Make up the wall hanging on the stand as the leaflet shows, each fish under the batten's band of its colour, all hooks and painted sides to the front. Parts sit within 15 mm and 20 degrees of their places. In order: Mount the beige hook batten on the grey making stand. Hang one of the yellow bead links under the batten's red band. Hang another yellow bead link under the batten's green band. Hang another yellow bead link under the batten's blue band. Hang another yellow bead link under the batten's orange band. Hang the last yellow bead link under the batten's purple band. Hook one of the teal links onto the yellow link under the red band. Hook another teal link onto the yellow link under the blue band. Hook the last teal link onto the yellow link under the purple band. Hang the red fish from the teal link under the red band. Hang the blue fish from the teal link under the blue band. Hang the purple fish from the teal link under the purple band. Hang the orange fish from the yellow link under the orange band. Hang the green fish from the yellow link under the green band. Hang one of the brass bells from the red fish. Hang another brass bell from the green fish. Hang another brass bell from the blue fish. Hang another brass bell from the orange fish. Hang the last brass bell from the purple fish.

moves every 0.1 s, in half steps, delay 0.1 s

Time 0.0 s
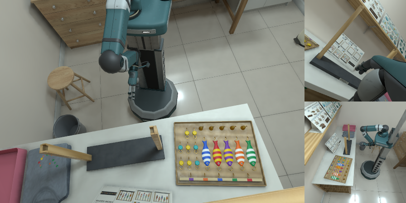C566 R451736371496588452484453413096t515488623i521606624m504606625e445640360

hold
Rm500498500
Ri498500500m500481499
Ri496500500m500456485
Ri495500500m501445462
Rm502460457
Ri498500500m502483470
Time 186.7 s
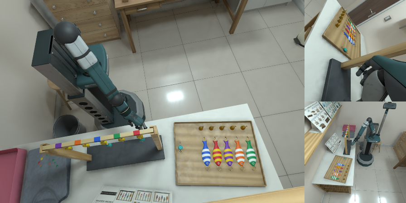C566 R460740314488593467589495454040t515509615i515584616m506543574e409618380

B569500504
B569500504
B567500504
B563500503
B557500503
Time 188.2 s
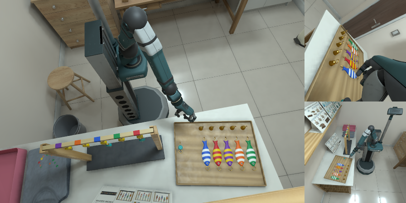C566 R526740327489593466590495456040t515509615i515584616m506543574e473618391

R496506474510512500500
R495512462516520500500
R495514454520524500500
R493516448522526500500
R491516444522528500500
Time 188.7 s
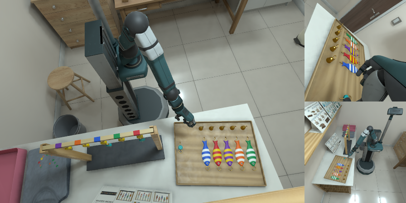C566 R525742321486596476585499447040t515509615i515584616m506543574e474620386

R489516442522530498500
R485516442520530498500
R483516444520530500500
R483518444520530500500
R481520444518530500500
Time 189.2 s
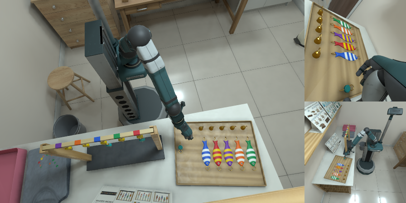C566 R521747306484599503566513426040t515509615i515584616m506543574e476628375

R481522446518528500500
R481524452516526500500
R485530460512522500500
R488534472508514500500
R492534484504506500500
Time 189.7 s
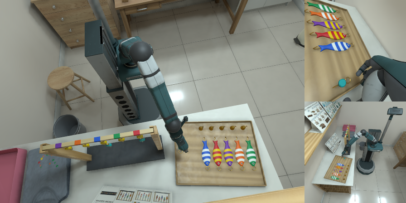C566 R517754294487597522546526415040t515509615i515584616m506543574e477637364

R496522494
R498508500500502500500
hold
hold
R498518502
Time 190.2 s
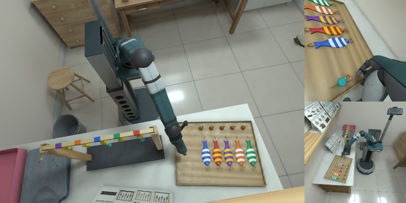C566 R516759292488596525543528414040t515509615i515584616m506543574e477641361

R496540506498498500500
R496552506
R496554504
R498544502
R500532500
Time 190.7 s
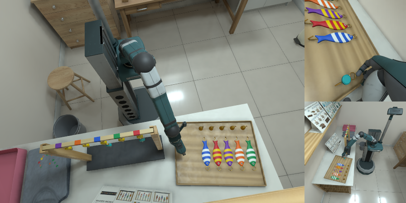C566 R515768293487596524543527414040t515509615i515584616m506543574e479646358

R500524500
R500518500
hold
hold
hold
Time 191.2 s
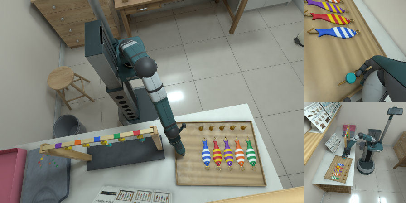C566 R515774293488596524543527414040t515509615i515584616m506543574e480650356

R500500500
hold
hold
R502500502
hold
